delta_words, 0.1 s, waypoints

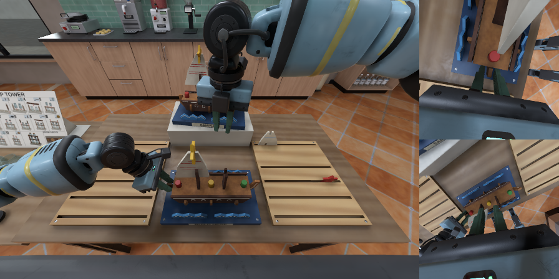R 34 255 284, 2 100 -1, 96 -2 -28, 20. L -141 471 224, 41 91 0, 0 0 -100, 20. Base. Head 0 47. Camera 545, 0 73 68, 100 0 0

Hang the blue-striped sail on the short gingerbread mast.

R right 46 down 23 away 35 cw 14 L right 1 tipaway 0 B500500500 E497500
